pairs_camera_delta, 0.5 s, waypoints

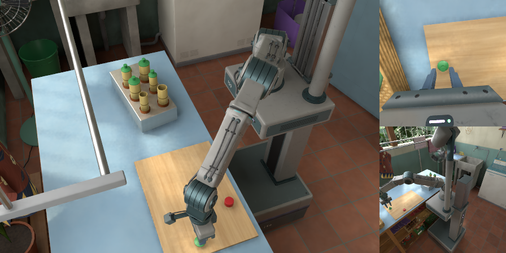R 30 327 1097, 1 67 74, -34 -69 64, 32. Base. Camera 1896, 0 -67 -74

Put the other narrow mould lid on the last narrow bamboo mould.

position x=+1 y=+16 z=+18 rotation rx=-0.1 ry=+0.0 rz=+0.0 | base forward=+0 left=+0 turn_left=+0.0
